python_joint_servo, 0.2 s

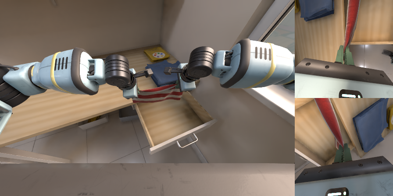R joints 122 40 -98 112 68 -74 -20, 555 -156 947, 44 4 -90, 89 9 44, 4. L joints 114 29 -89 114 63 -78 -1, 521 52 945, 44 -17 -88, -90 -8 -43, 5. Torso joints 406. Base. Head 0 52. Camera 189 0 1305, 62 0 -78, 0 -100 0
right.servo_j([2.137, 0.702, -1.707, 1.948, 1.187, -1.299, -0.352])
right.gripper.move(0.004)
left.servo_j([1.991, 0.514, -1.549, 1.982, 1.093, -1.369, -0.023])
left.gripper.move(0.005)
torso.move(0.406)
base.move(0.000, 0.000, 0.000)
head.move(0.000, 0.899)

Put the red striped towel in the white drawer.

right.servo_j([2.120, 0.744, -1.704, 1.881, 1.210, -1.235, -0.513])
right.gripper.move(0.006)
left.servo_j([1.982, 0.421, -1.552, 1.924, 1.064, -1.410, 0.065])
left.gripper.move(0.006)
